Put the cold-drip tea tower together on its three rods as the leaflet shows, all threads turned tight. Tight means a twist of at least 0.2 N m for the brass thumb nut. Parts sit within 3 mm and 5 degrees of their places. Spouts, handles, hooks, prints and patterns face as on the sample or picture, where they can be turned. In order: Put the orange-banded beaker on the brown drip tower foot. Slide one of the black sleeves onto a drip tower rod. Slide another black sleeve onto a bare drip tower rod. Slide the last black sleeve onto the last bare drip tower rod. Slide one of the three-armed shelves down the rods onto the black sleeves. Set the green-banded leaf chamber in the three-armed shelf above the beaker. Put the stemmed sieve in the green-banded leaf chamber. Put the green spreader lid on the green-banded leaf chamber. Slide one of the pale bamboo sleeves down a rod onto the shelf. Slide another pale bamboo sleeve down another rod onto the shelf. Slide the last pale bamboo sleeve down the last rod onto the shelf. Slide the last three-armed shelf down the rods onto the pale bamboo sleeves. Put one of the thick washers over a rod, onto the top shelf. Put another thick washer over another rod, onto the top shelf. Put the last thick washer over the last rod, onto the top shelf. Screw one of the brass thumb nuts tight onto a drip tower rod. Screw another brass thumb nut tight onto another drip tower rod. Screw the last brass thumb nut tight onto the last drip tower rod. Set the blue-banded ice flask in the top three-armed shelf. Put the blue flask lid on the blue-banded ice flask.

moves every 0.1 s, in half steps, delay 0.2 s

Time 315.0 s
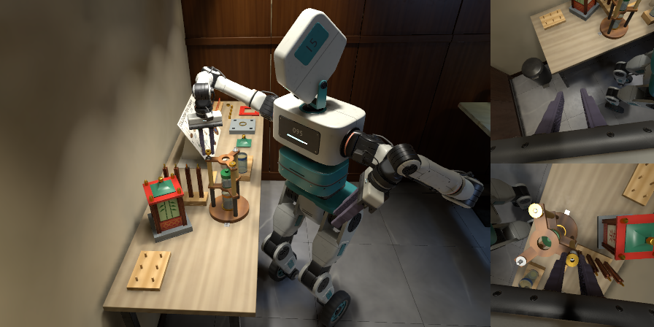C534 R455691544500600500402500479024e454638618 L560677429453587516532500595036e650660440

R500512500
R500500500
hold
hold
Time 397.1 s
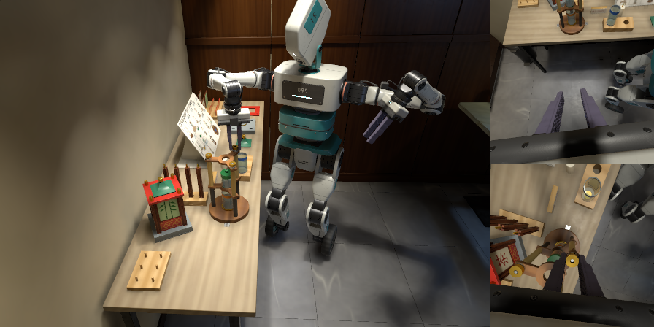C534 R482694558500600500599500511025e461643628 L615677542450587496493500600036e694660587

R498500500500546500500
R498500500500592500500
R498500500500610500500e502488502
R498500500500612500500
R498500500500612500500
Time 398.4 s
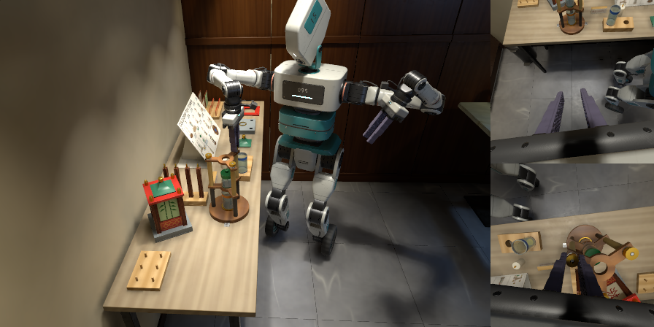C534 R482694558500600500450500414024e462638630 L615677542450587496493500600036e694661587

R498500500500612500500e506484503
R498500500500612500500
R498500500500610500500
R498500500500610500500
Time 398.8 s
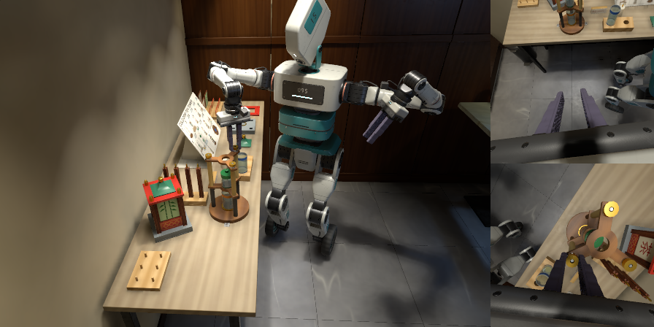C534 R482695558500600500402500479024e463635630 L615677542450587496493500600036e694661587

R498500500500612500500
R498500500500612500500e508480503
R498500500500612500500
R500500500500612500500
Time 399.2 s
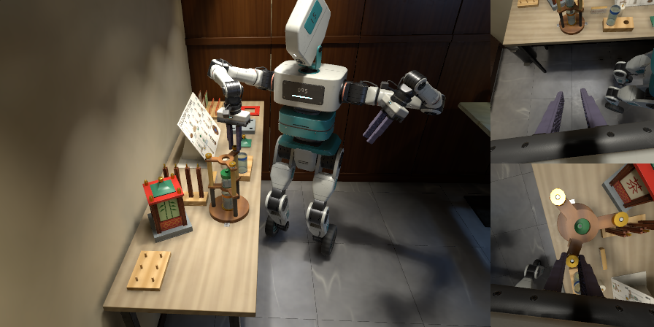C534 R482695558500600500419500558024e464632630 L615677542450587496493500600036e694660587

R500500500500612500500
R500500500500610500500
R500500500500610500500
R500500500500610500500
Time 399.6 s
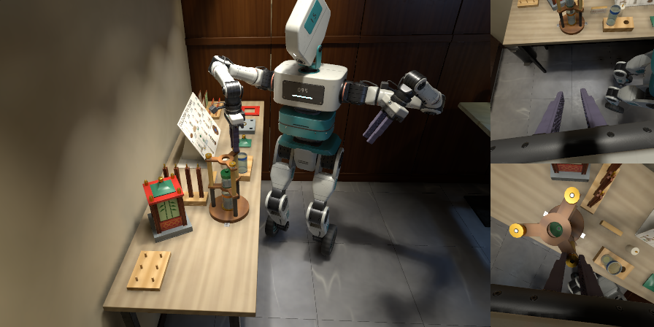C534 R482695558500600500489500599024e465629631 L614677542450587496493500600036e694660587

R500500500500610500500e514478502
R500500500500610500500
R500500500500602500512
R498500500500564500500
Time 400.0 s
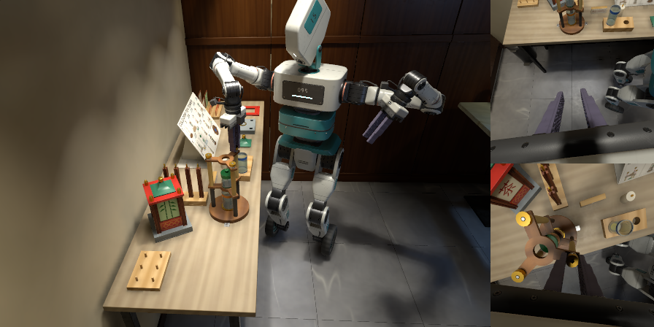C534 R482695558500600500566500575024e468625631 L615677542450587496493500600036e694661587

hold
R498500500500504500500
hold
hold
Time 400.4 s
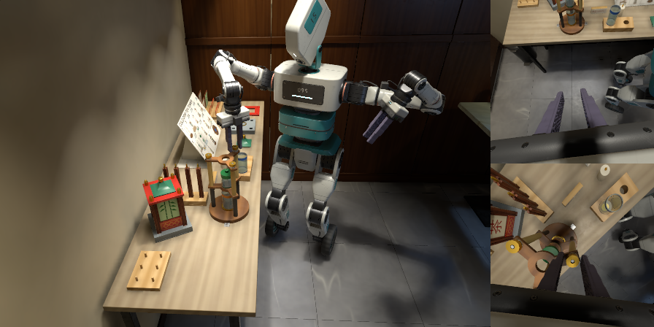C534 R482695558500600500585500553036e469624632 L614677542450587496493500600036e694661587

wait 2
R502500500500454500500
R502500500500408500500
R500500500500392500500
R498500500500392500500
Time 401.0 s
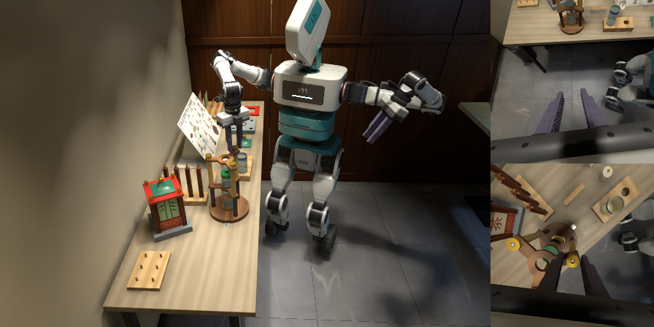C534 R482695558500600500570500572036e467626631 L615677542450587496493500600036e694661587

R498500500500390500500
R500500500500390500500
R500500500500392500500e494510501
R500502500500392500500
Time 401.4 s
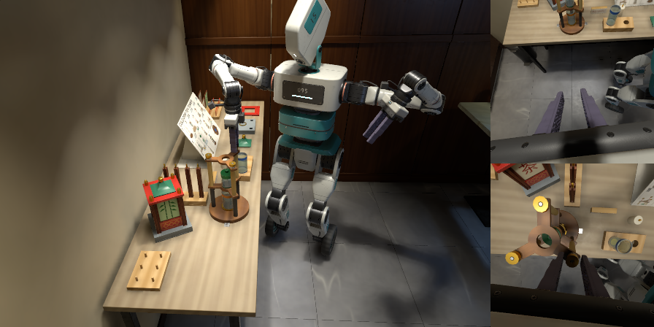C534 R482695558500600500495500600036e465630631 L614677542450587496493500600036e694661587

R500500500498390500500
R500500500498390500500
R500500500500390500500
R500500500500390500500
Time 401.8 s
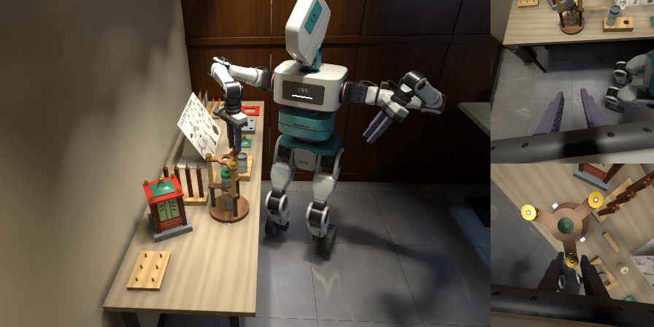C534 R482695558500600500423500564036e463632631 L615677542450587496493500600036e694660587

R500500500500392500500e496510497
R500500500500392500500
R502500498500390500500
R500502500500390500500
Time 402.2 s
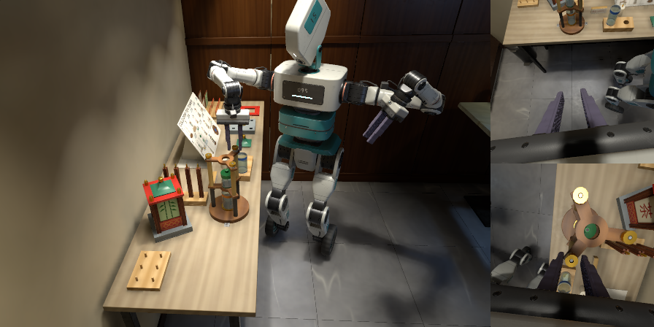C534 R482695558500600500401500487036e462635630 L614677542450587496493500600036e694660587

R500500500500392500500
R500500500500392500500e500502498
R500500500500390500500
R500498500500390500500
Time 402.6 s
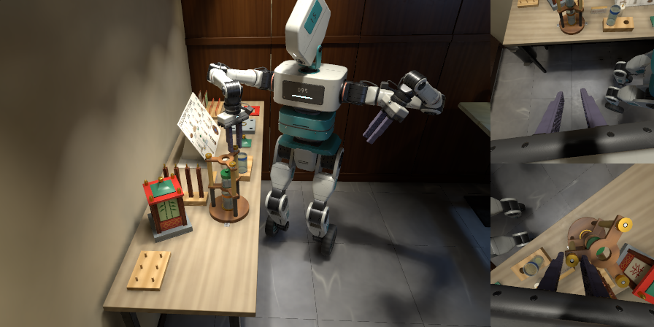C534 R482695558500600500442500418036e462637630 L614677542450587496493500600036e694660587

R500500500500392500500
R500500500500392500500
R500502500500390500500
R500500500500390500500
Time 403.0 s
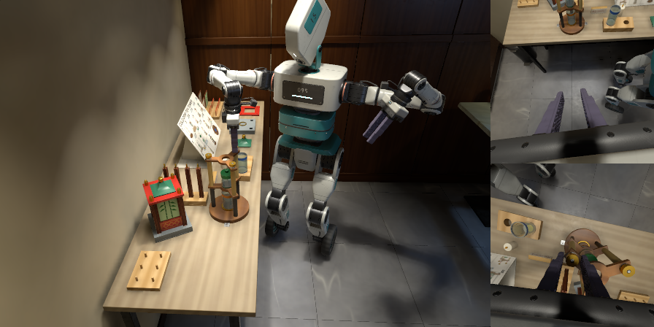C534 R482695558500600500521500402036e461640629 L614677542450587496493500600036e694660587

R500500500500392500500
R500500500500392500500
R498500500500390502500e500502498
R500500500500398500500
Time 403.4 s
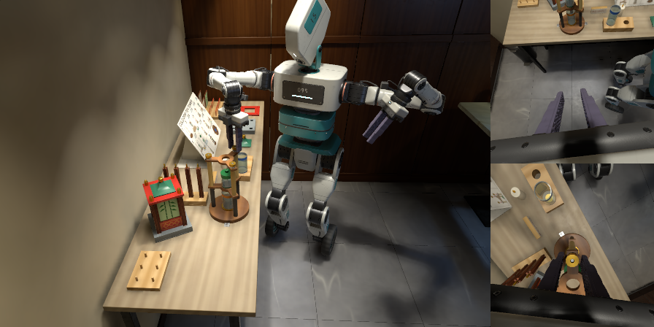C534 R482695558501600500586499449036e461642628 L614677542450587496493500600036e694660587

R502500500500436500500
hold
hold
R498500500500500500483
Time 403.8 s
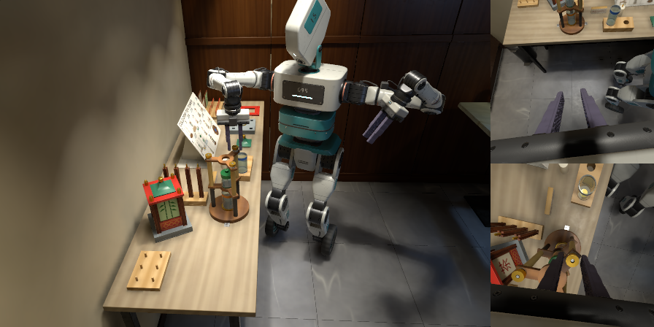C534 R482695558500600500600500506036e461643628 L614677542450587496493500600036e694660587

hold
hold
hold
hold
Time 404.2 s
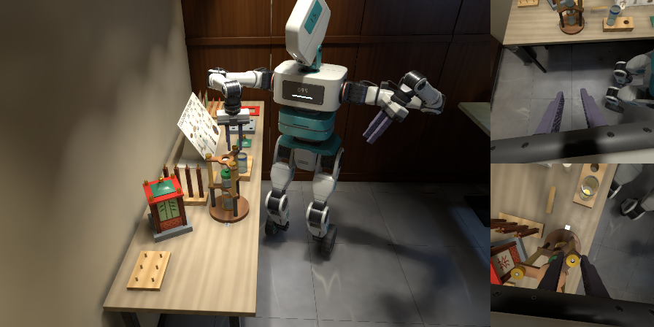C534 R482695558500600500600500506036e461643628 L614677542450587496493500600036e694660587

hold
hold
R498500502500500502492
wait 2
R498500500502546500500
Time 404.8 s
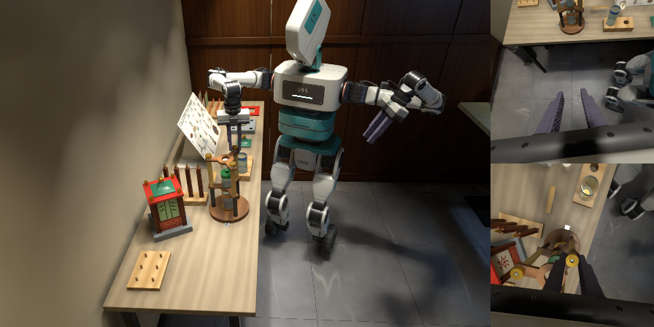C534 R482695558500600500600500506026e461643628 L615677542450587496493500600036e694660587

R498500500502592500500
R498500500500610500500
R500500502500610500500e501486506
R500500500500610502500
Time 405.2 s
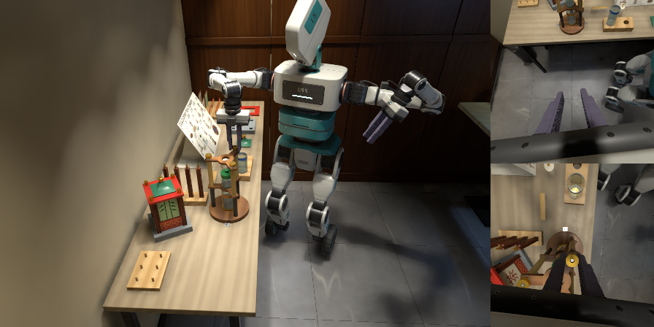C534 R482695558500600500593500463026e461642628 L615677542450587496493500600036e694660587

R500500500500610500500
R500500500500610500500
R500500500500610500500
R500500500500610500500
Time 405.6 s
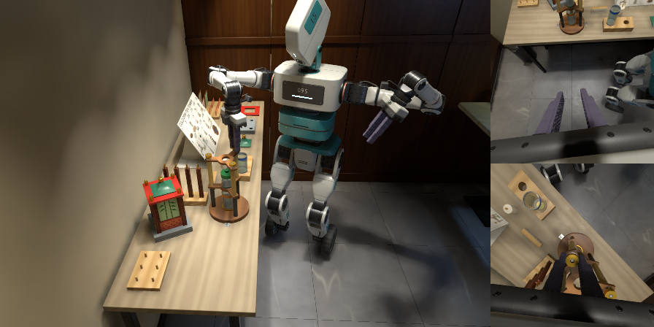C534 R482695558500600500536500407026e461640629 L614677542450587496493500600036e694661587

R500500500500608500500
R500500500500608500500e504484503
R500500500500610500500
R500500500500610500500
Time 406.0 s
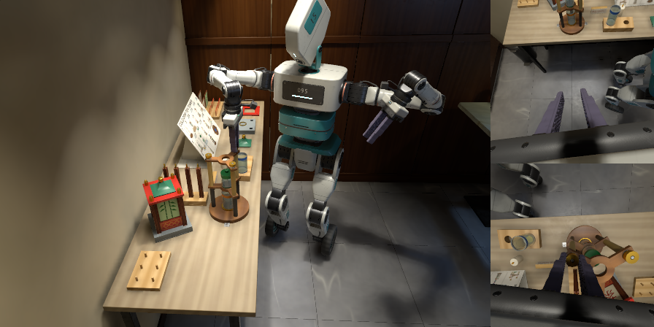C534 R482695558500600500456500410026e462638630 L614677542450587496493500600036e694661587

R500500500500610500500
R500500500500608500500
R498500500500608500500
R498500500500610500500e508482501
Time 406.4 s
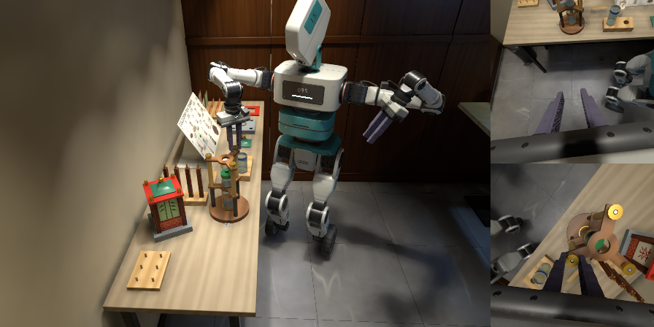C534 R482695558500600500404500472026e462635630 L614677542450587496493500600036e694660587

R498500500500610500500
R498500500500610500500
R498500500500610500500
R498500500500608500500
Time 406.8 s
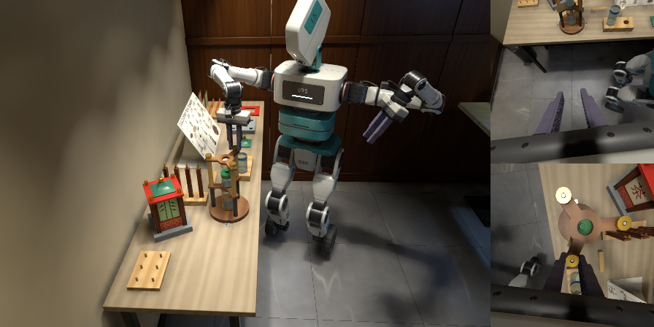C534 R482695558500600500414500551026e464632631 L615677542450587496493500600036e694661587

R498500500500608500500
R498500500500610500500e510482502
R498500500500610500500
R498500500500610500500
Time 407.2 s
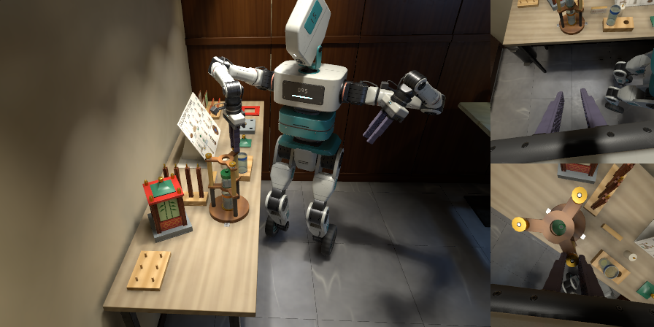C534 R482695558500600500479500598026e465629631 L615677542450587496493500600036e694661587

R498500500500610500500
R498500500500610500500
R498500502500602500510
R498500502500562500500
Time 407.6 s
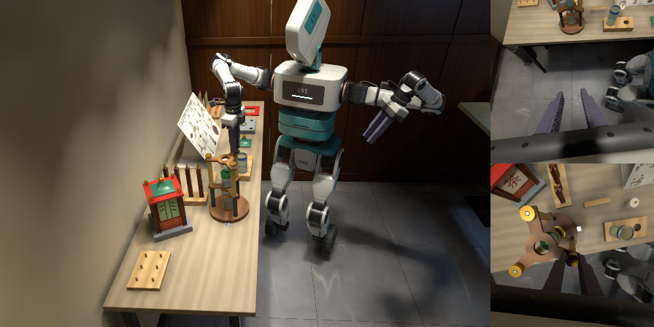C534 R482695558500600500558500582026e467626631 L615677542450587496493500600036e694661587

R498500502502522500500
hold
hold
hold
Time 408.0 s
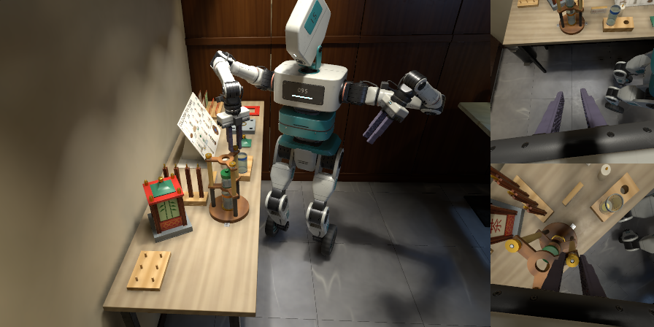C534 R482695558500600500584500554036e468625631 L614677542450587496493500600036e694661587

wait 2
R500500500500454500500
R500500500500408500500e494508499
R500502500500392500500
R500500498498392500500
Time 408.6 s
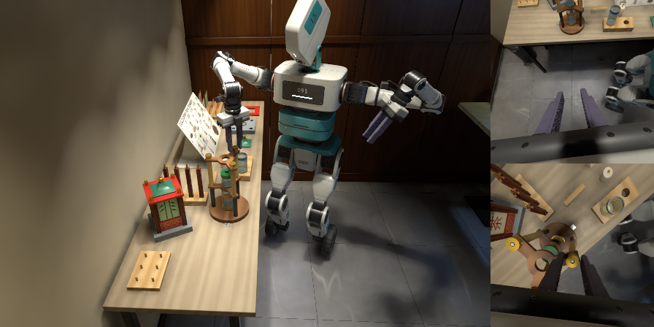C534 R482695558500600501569500572036e467626631 L615677542450587496493500600036e694661587

R500500500500392500500
R500500500500390500500
R500500500500390500500
R500500500500392500500
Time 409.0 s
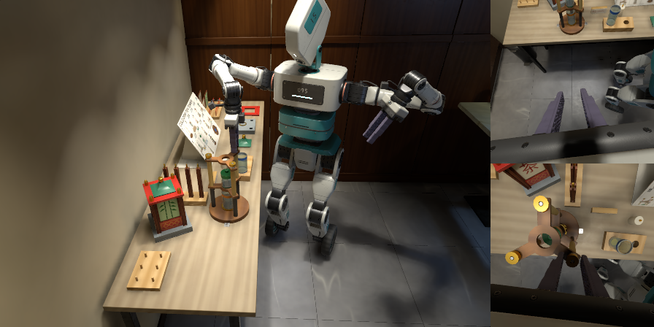C534 R482695558500600500495500600036e465630631 L614677542450587496493500600036e694661587

R500500500500392500500
R500500500500390500500e496508499
R500500500500390500500
R500500500500392500500
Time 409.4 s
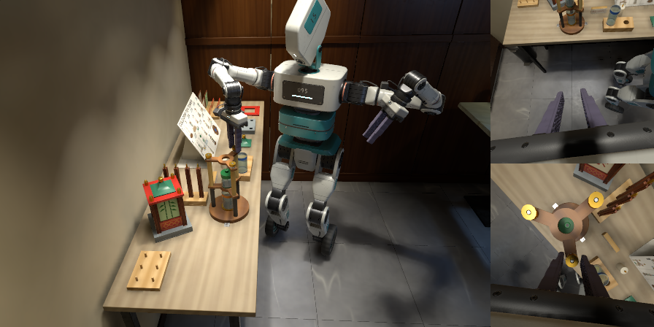C534 R482695558500600500423500564036e464633630 L614677542450587496493500600036e694661587

R500502500500392500500
R500500500500390500500
R500500500500390498500
R500500500500392500500
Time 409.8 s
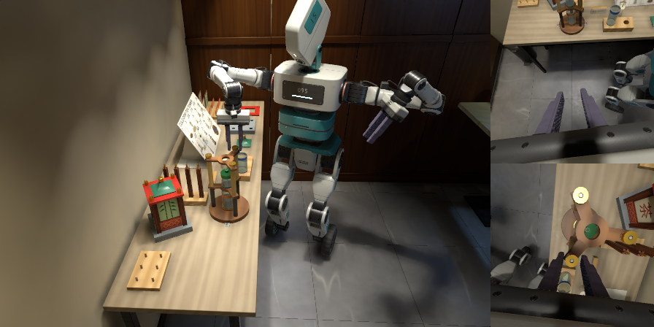C534 R482695558500600500401500487036e462636630 L614677542450587496493500600036e694661587

R500500500500392500500e498506498
R500500500500390500500
R500500500500390500500
R500500500500392500500
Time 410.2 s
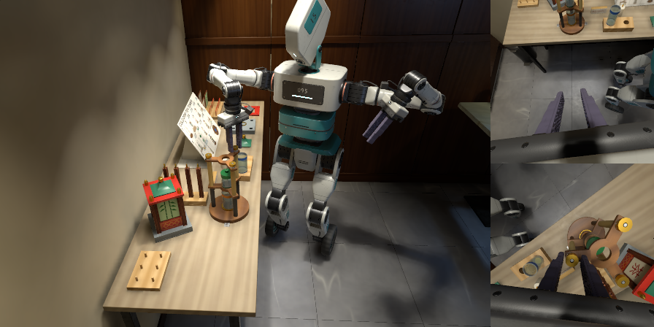C534 R482695558500600500442500418036e462638630 L614677542450587496493500600036e694660587

R500500500500392500500
R500500500500390500500
R500500500500390500500e501504496
R500502500502392500500
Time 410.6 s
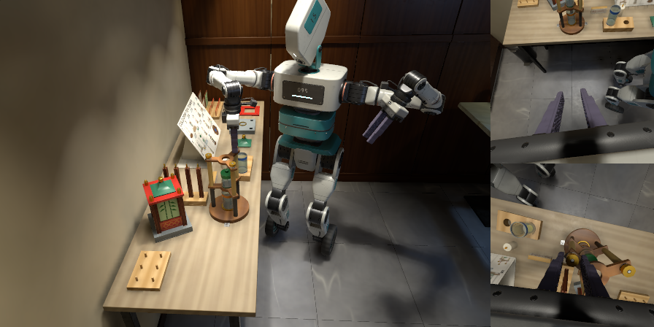C534 R482695558500600500521500402036e461641629 L614677542450587496493500600036e694660587

R500500500500392500500
R500500500500390500500
R500500500500390500500
R500500500500398500500
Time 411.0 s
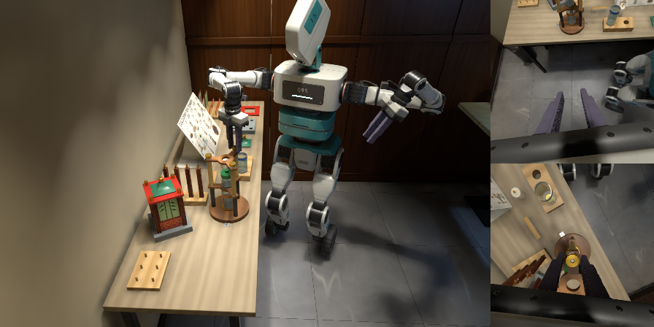C534 R482695558501600500586499449036e461642628 L615677542450587496493500600036e694660587

R500500500500438500500
R500500500500478502500
hold
R500500500500500500483
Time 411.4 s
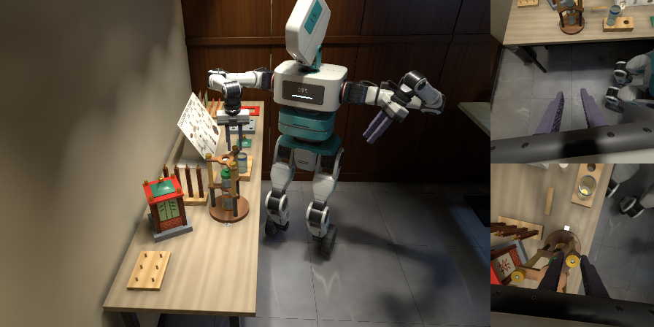C534 R482695558500600500600500505036e461644628 L614677542450587496493500600036e694660587

hold
hold
hold
hold
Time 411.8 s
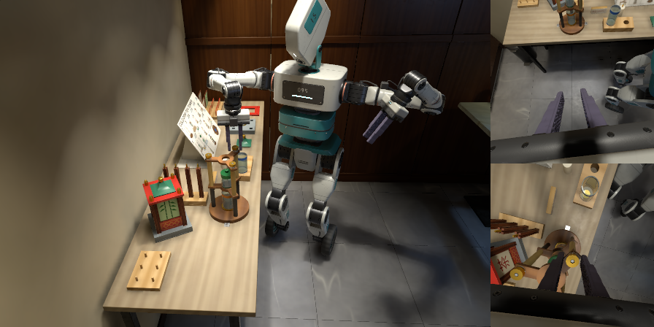C534 R482695558500600500600500506032e461644628 L614677542450587496493500600036e694660587

hold
R498500500500502500492
hold
hold
R498500500500546500500e502490502
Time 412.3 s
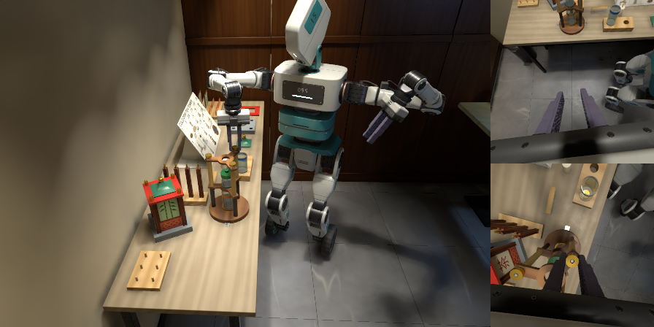C534 R482695558500600500600500506025e461644628 L615677542450587496493500600036e694660587

R498500500500590500500
R498500500500608500500
R498500500500610500500
R498500500500610500500
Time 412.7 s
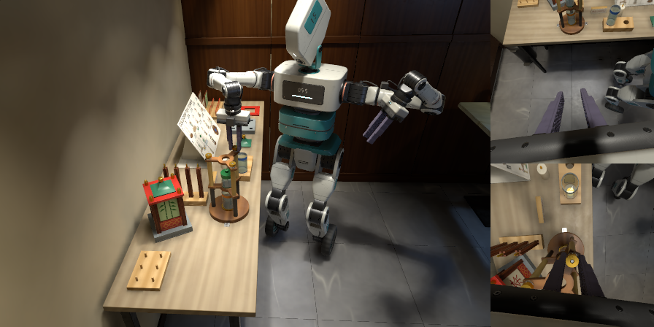C534 R482695558500600500589500454025e461642628 L615677542450587496493500600036e694661587

R498500500500610500500
R498500500500612500500e502488502
R498500500500612500500
R498500500500610500500
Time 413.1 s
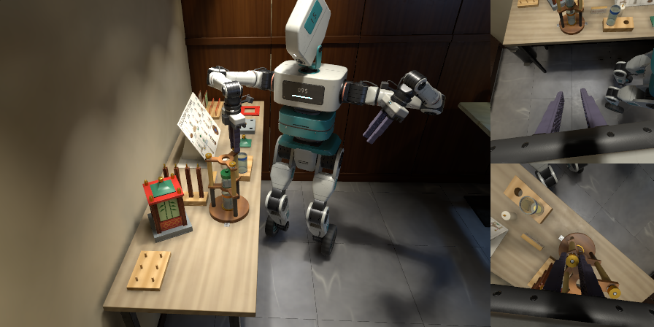C534 R482695558501600500527500404025e461640629 L615677542450587496493500600036e694660587

R498500500500610500500
R498500500500610500500e504486503
R498500500500610500500
R498500500500610500500
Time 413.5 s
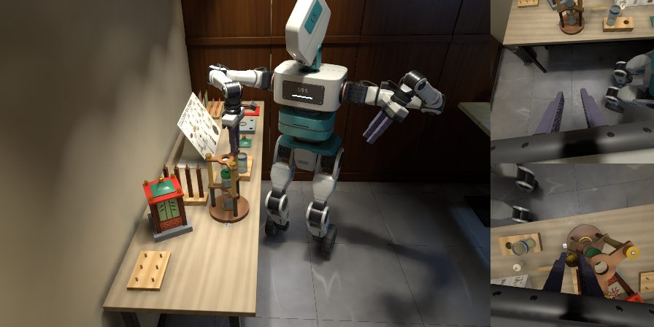C534 R482695558500600500448500415025e461638630 L615677542450587496493500600036e694660587

R498500500502610500500
R498500500502610500500e508484499
R498500500500610500500
R498500500500610500500
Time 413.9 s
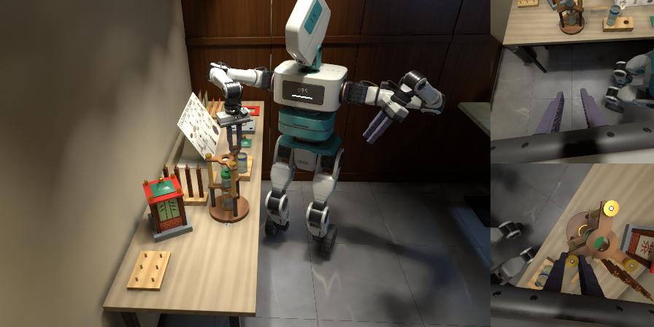C534 R482695558500600500402500480025e463636630 L615677542450587496493500600036e694660587

R498500500500610500500
R498500500500610500500
R498500500500610502500
R498500500500610502500e510480504
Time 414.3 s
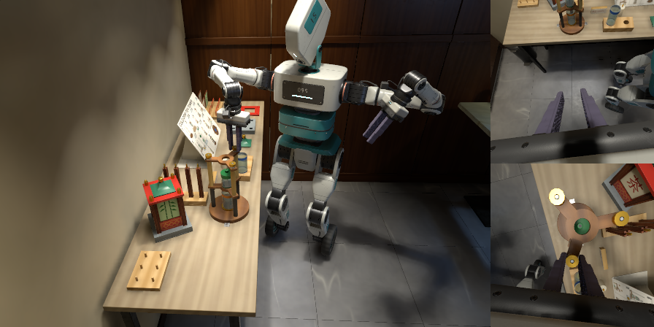C534 R482695558500600500419500559025e463633630 L615677542450587496493500600036e694660587

R500500500500610500500
R500500500500610500500
R500500500500608500500
R500500500500608500500
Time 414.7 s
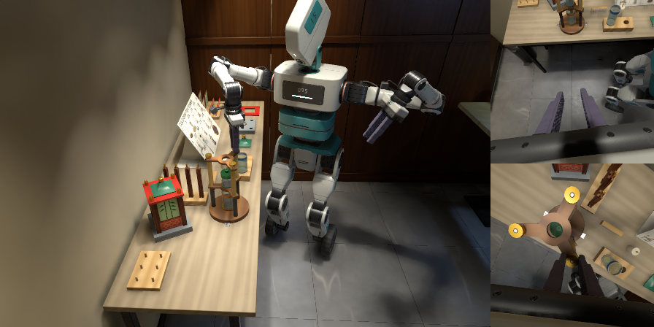C534 R482695558500600500489500599025e465630631 L615677542450587496493500600036e694661587

R500500500500610500500
R500500500500610500500e514478500
R500500500500602500510
R498500500500562500500
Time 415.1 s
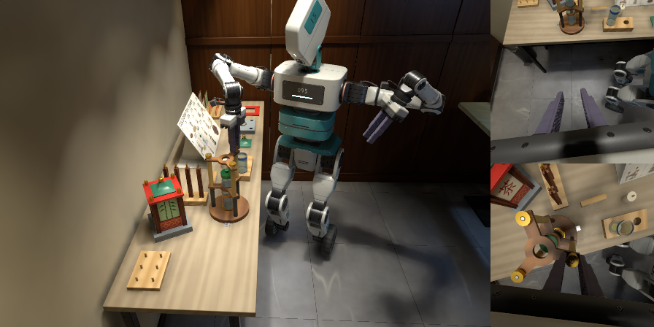C534 R482695558500600500565500576025e467626631 L614677542450587496493500600036e694661587

R498500500500522500500
hold
hold
hold
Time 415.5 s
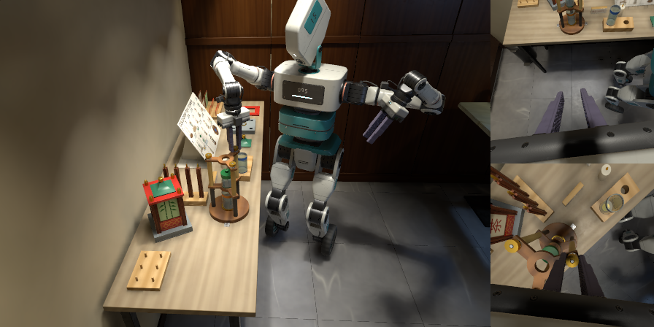C534 R482695558500600500584500554035e468625632 L614677542450587496493500600036e694661587

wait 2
R502500500500454500500
R502500500500408500500
R500500500502392500500
R498500500502392500500
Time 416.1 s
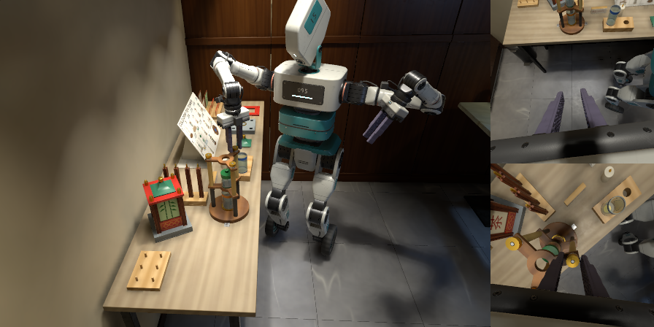C534 R482695558500600500569500573035e467626631 L615677542450587496493500600036e694661587

R500500500500392500500
R500500500498390500500
R500500500500390500500
R500500500500392500500e496508499
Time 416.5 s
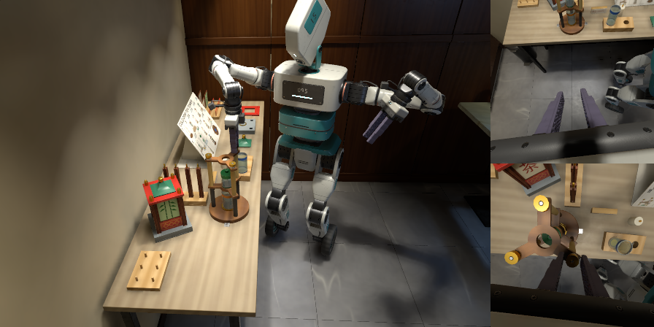C534 R482695558500600500494500600035e465630631 L614677542450587496493500600036e694661587

R500500500500392500500
R500500500500390500500
R500502500500390500500
R500500500500392500500
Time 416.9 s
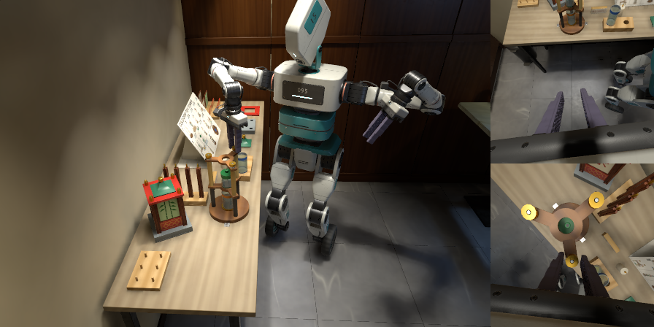C534 R482695558500600500423500563035e464633630 L615677542450587496493500600036e694661587

R500500500500392500500
R500500500500390500500
R500500500500390500500e496508497
R500500500500392500500
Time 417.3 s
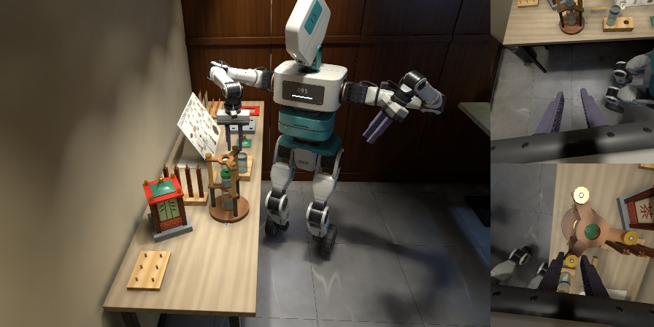C534 R482695558500600500401500486035e462636630 L615677542450587496493500600036e694661587

R500500500500392500500
R500502500500392500500
R500500500500392500500
R500500500500390500500
